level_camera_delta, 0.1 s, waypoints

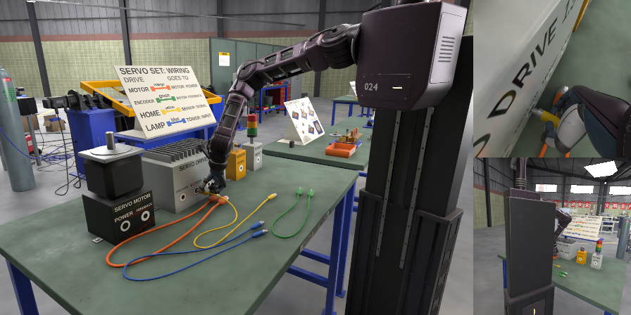R -119 427 955, -59 75 -30, 47 62 63, 5, tips 14 25 91, 15 48 92, 5 38 53, -9 36 47, -18 36 43. Base. Camera 471, 0 29 96, 100 1 0

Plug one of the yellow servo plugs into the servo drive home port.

R497500502500499500495t501515492i504484488r500499500l500500500 B500500501
